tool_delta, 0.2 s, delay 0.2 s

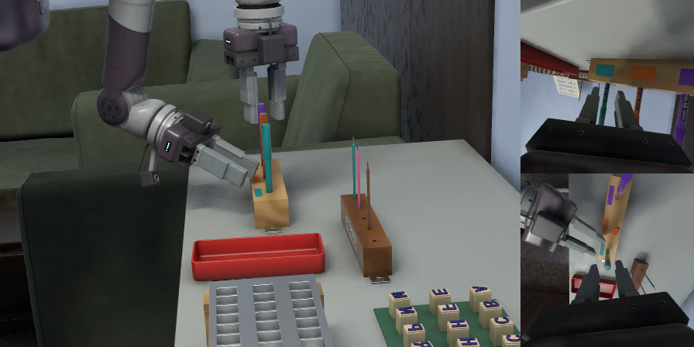R -12 301 1213, -1 100 0, 92 1 40, 30. L -48 394 1229, 82 43 -37, 41 0 91, 30. Base. Camera 466, -2 31 95, 100 6 0

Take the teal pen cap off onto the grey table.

R499501530499500500500 L489499533 B500500500
